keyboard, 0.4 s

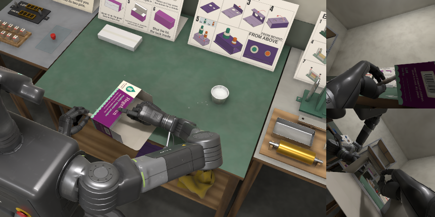R -105 1126 795, -67 54 51, -62 -78 1, 0, tips 32 78 95, 29 110 121, 5 40 64, -10 38 59, -22 37 54. L -289 1132 796, 67 18 72, 25 86 -45, 9, tips 15 -35 124, 24 -58 125, 6 -59 125, -10 -42 56, -22 -42 51. Base. Camera 1976, 1 81 59, 100 -1 0

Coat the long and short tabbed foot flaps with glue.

R> index 0 0 -1 L> f11 x9
